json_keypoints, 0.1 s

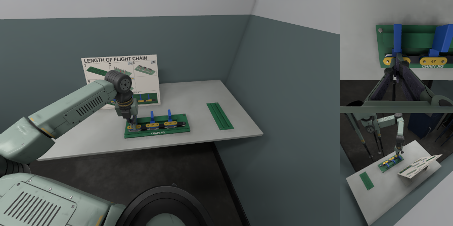R 642 142 56, 2 0 -100, 4 -100 0, 0. Base. Camera 234 -8 531, 71 -6 -71, -8 -100 0
{"arm": {"points": [639.8, 142.2, 176.0, 641.2, 152.1, 56.0, 642.1, 132.1, 56.1]}, "base": [0.0, 0.0, 0.000]}

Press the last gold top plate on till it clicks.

{"arm": {"points": [640.8, 142.1, 178.0, 640.9, 159.6, 58.0, 642.4, 124.6, 58.1]}, "base": [0.1, -0.2, 0.000]}
